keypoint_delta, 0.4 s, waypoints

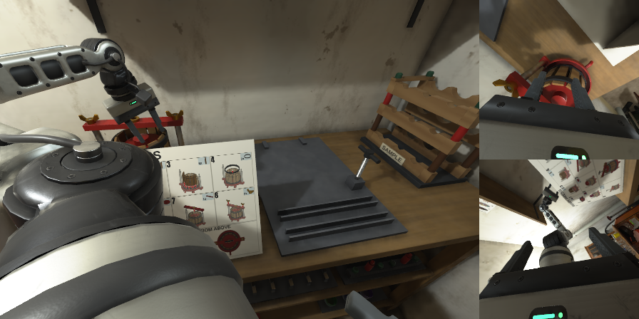R 76 250 34, -73 -11 67, -41 86 -30, 110. L -251 287 493, 14 97 18, -76 22 -61, 50. Base. Head 57 38. Camera 523, 0 61 79, 100 0 0

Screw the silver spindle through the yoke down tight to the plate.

R500500500 L635516487517499535530484507 B500500500 E500500
